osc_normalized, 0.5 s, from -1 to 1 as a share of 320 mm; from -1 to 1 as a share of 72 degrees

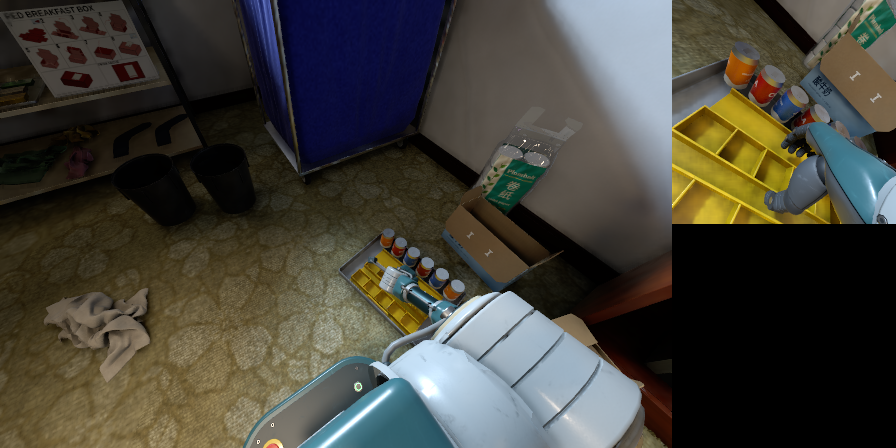R 323 -460 50, 0 0 -100, 18 -98 0, 66, tips 15 7 124, 21 87 125, 4 87 125, -12 88 122, -27 90 109. Base. Head -32 52. Camera 114 -43 939, 52 -32 -79, -53 -85 0

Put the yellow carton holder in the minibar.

[0.002, 0.000, -0.066, 0.002, 0.001, 0.000, 0.26, 0.000, 0.046, 0.000, 0.000, -0.043, 0.000, 0.000, -0.042, 0.000, 0.000, -0.042, 0.000, 0.000, -0.041, 0.001, 0.000, 0.000, 0.000, 0.000, 0.000]
